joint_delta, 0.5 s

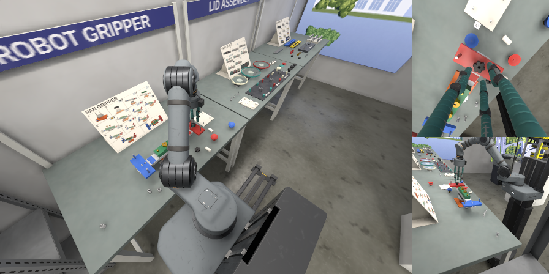R joints -3 51 39 82 -19 68 127, 503 -311 154, 1 0 -100, -24 -97 0, 45. Torso joints 813. Base. Camera -7 113 793, 44 -47 -77, -73 -69 0

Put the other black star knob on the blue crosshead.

R500516413652522426080497 B500500500
